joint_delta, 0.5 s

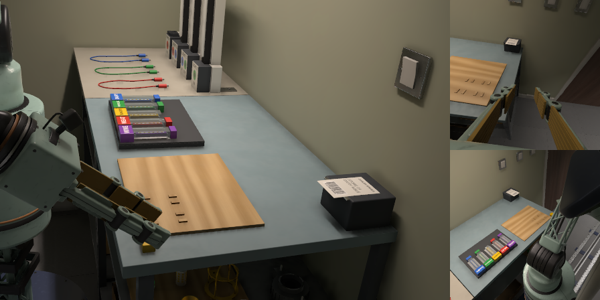R joints 158 39 120 76 54 -154, -493 -494 983, 26 -74 -62, -94 -33 0, 56. Torso joints 113. Base. Camera -1184 -588 1438, 91 -2 -41, 1 -100 9

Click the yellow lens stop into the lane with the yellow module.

R499501499500500501500 B564522499
